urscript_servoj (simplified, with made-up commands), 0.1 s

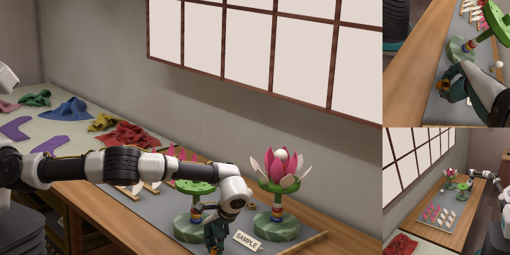R joints -19 109 54 150 -79 -101, 356 -664 46, -9 -15 -98, 49 85 -18, 24, tips 16 27 124, 24 66 125, 6 66 126, -10 40 62, -21 40 56. Torso joints 190. Base. Camera -834 -1403 915, 77 54 -33, 58 -82 1
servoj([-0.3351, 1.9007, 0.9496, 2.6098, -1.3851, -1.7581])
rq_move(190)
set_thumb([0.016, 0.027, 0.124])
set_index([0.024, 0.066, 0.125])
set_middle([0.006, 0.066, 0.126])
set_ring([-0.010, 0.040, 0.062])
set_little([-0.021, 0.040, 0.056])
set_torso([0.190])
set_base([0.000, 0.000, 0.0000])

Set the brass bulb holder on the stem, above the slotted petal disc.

servoj([-0.1892, 1.8904, 0.9785, 2.5201, -1.4515, -1.6631])
rq_move(229)
set_thumb([0.016, 0.040, 0.121])
set_index([0.023, 0.059, 0.123])
set_middle([0.006, 0.059, 0.123])
set_ring([-0.010, 0.040, 0.059])
set_little([-0.020, 0.041, 0.054])
set_base([0.000, 0.000, -0.0002])
